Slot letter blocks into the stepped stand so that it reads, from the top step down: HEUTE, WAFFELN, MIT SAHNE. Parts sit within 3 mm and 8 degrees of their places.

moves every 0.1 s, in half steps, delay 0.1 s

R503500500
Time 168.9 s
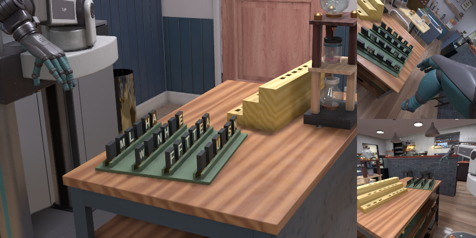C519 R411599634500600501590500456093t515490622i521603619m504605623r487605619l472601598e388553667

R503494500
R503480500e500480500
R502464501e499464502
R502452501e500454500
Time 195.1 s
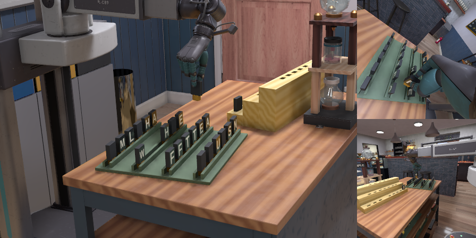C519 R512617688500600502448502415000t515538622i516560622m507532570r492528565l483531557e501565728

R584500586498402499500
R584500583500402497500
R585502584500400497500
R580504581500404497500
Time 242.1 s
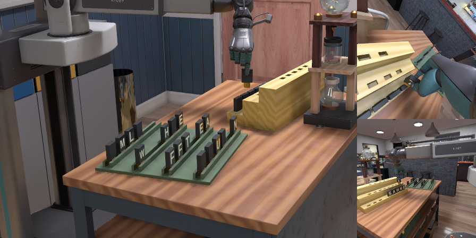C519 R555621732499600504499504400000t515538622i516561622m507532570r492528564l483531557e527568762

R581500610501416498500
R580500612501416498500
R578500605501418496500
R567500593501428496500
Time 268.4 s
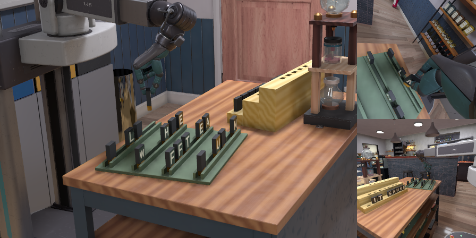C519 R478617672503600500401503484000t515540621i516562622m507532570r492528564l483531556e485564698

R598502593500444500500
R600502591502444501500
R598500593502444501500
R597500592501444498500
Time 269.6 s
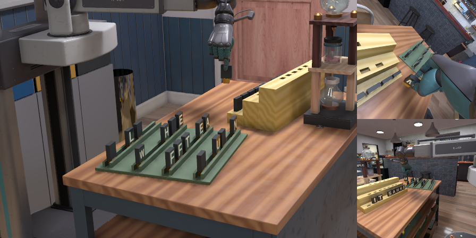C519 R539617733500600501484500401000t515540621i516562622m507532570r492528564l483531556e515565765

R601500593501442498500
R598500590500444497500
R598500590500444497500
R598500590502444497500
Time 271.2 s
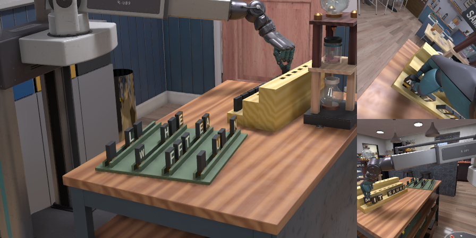C519 R593636785501600500581499441000t515540621i516562622m507532570r492528564l483531556e543582796

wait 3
R500500497
R498500496
hold
hold
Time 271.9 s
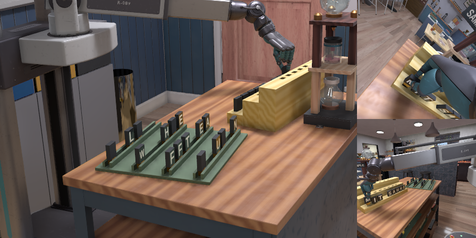C519 R593636785501600500580499441000t515540621i516562622m507532570r492528564l483531556e542582796

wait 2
R500502500
R500504500
R500508500
R500510497
R500512497
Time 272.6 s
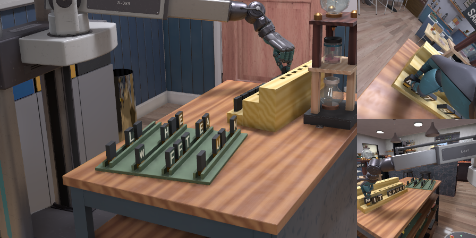C519 R592637785501600500580499441000t515540621i516562622m507532570r492528564l483531556e542583796

R500512497
R501512498
R501512498
R500510497
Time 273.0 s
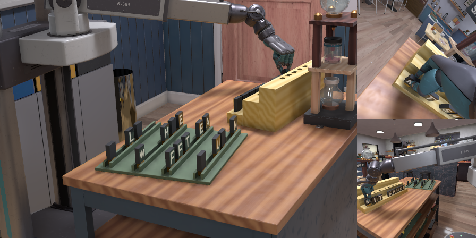C519 R593640785501600500580499441000t515540621i516562622m507532570r492528564l483531556e543585796

R500510497
R500510497
R501510498
R500508500
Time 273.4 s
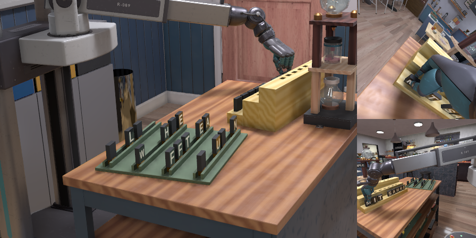C519 R592642785501600500580499441000t515540621i516562622m507532570r492528564l483531556e543587796

R501498498
R500498500
hold
R500500497
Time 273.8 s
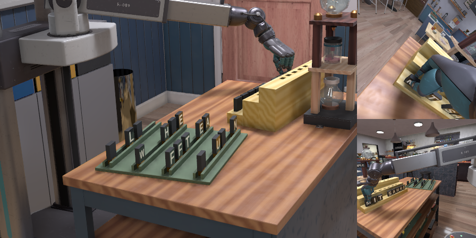C519 R592642785501600500580499441000t515540621i516562622m507532570r492528564l483531556e542587796

hold
hold
Rt501510496i501491498
Rt500503499i500497500r500500499
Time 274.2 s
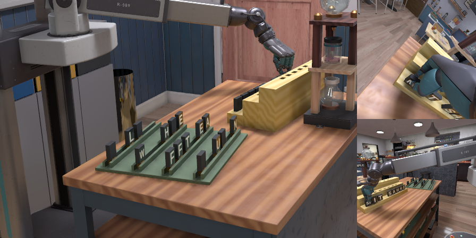C519 R592642785501600500580499441000t515540621i516562622m507532570r492528564l483531556e543587796

Rt500499500i500501500r500500501
Rr499500500
Ri500501500r500500499
Rt500499500i500501500r500500499
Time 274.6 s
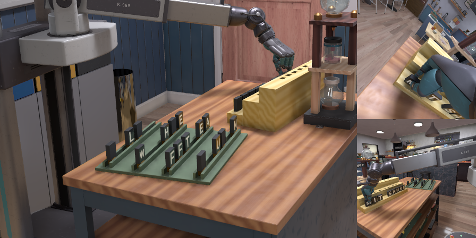C519 R592642785501600500580499441000t515538622i516564622m507532570r492528565l483531557e542587796

Rt500497500i499503501
Rt500491500i499505501m500500503r500500503l500500502
Ri499504500m500502507r499501506l499500508
Ri500501500m500501506l499500506
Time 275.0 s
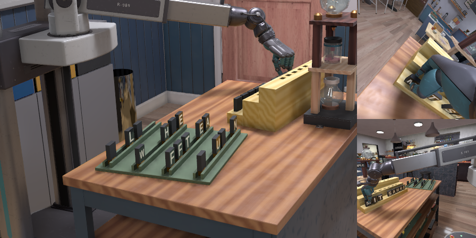C519 R592642785501600500580499441004t515531622i515568623m507533574r492529568l483531559e543587796

R501498498i500498500m499502510r499503506l500501509
R501490498r500502505l500501505
R501476496500502500500t500496500i500502500m500503505r500502504l500502504
R496454488500506500500t500494500i500505500m500501503r500501503l500501502
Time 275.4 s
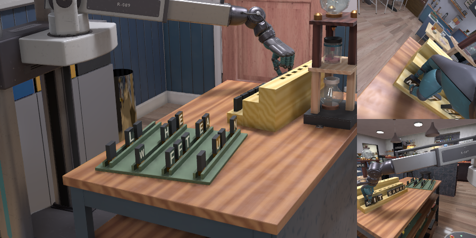C519 R593640785501600500580499440008t515528622i515567623m506535583r492531575l482532567e543585796

R489442478502514501500m500501503l500501502
R477450457502532501500
R465466432502550501500m500500502r500499501l500500502
R452486408504568501500m500500501
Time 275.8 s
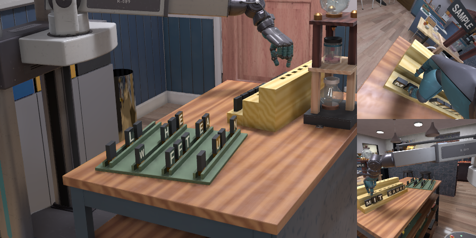C519 R588630776501600501565500424015t515523621i515571623m506536586r492532577l482533569e541576793

R443496389504582501500
R438500379503588500500l500500501
R434500374503592500500
R435502377503592500500
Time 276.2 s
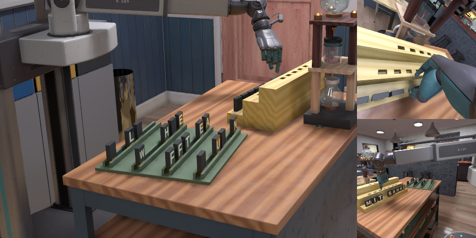C519 R575629752504600503508503400015t515523621i515571623m506536587r492531578l482532570e542575778

R434502378503592500500
R433502375503594500500
R435502377501592498500
R434502374501594498500
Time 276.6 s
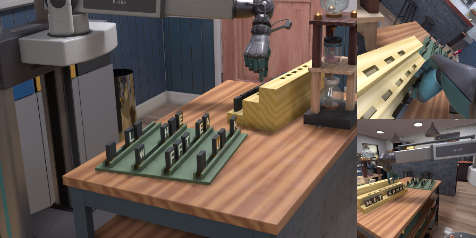C519 R562629727508600502445506417015t515523621i515571623m506536587r492531578l482532570e546574755

R432502374501594498500
R435502377500592497500
R435502377500592497500t500501500
R435500379500592497500t500504500i500497500
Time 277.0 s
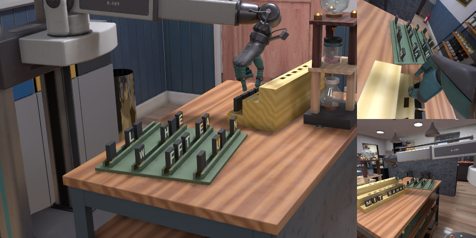C519 R548629700510599496405508471015t515523621i515571623m506536587r492531578l482532570e545574723

R439500384498586496500
R446502399497576498500i500497500
R457508419497560498500t500502500
R471522443498542499500t501507498i501494499m500499497r500500497l501500499
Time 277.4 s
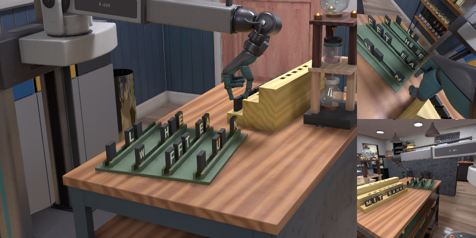C519 R536630678508599489404511526010t515527622i515568623m506536587r492531578l482532570e539574694

R483534469502524501500t500499500i500501500m500501500r499500500l500500501
R493532485502510501500t500503499i500496499m500500499r500500499l501500500
R499524494t501507498i501492498m500499497r500499496l501499497
Rt501512496i502487497m500498496l502499496
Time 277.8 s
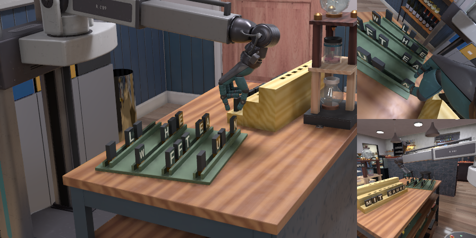C519 R534636674507599489408510537003t516532620i516563622m506536585r492531577l482532569e538580687

Rt501510497m500498496r500499496l502499496
R500500500t499491503i498512502m500501504r500501503l500501504
Rt499489504i498514503
Rt499489503i498509502l500501502
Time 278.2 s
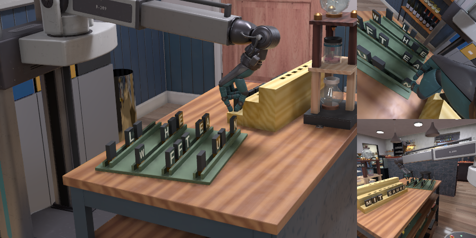C519 R534636674507599488408510537004t516532621i516565622m506535586r492531577l482532569e538580688

Ri499502500l500501502
R500500500
hold
hold
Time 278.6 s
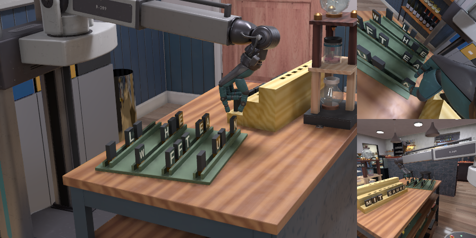C519 R534636674507599488408510537009t515527621i515567622m506536587r492531578l482532570e538580688

R500500500i500499500
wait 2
R500504497500502500500i500501500
R500512497i500503501
R500524497t500503500i500501500
R501534498t500504500i500498500
